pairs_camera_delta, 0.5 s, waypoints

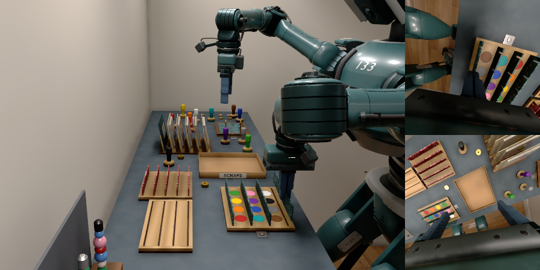R 70 -119 1067, -2 95 33, 16 -32 93, 110. L 199 142 877, -2 94 35, -100 0 -4, 2. Base. Camera 466, 2 -95 -32

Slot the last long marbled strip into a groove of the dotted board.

R: position x=+0 y=+0 z=+0 rotation rx=-0.4 ry=-0.2 rz=-0.2 | L: position x=-3 y=+9 z=+7 rotation rx=+0.0 ry=+0.0 rz=+0.1 grip=-2 | base forward=+0 left=+0 turn_left=+0.0
